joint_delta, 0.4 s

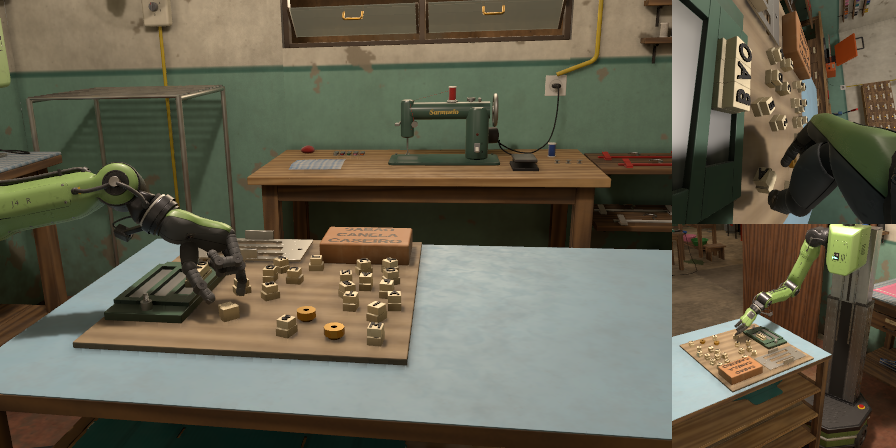R joints -1 23 100 -48 -27, 521 -360 49, 28 -61 -74, 91 41 1, 20, tips 15 23 124, 15 71 125, 6 43 73, -10 40 66. Torso joints 783. Base. Camera 576 -1283 407, 12 95 -27, 99 -13 -3

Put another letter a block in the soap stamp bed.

R487491460575459501t500500500i500500500m500500500r500500500 B500500500
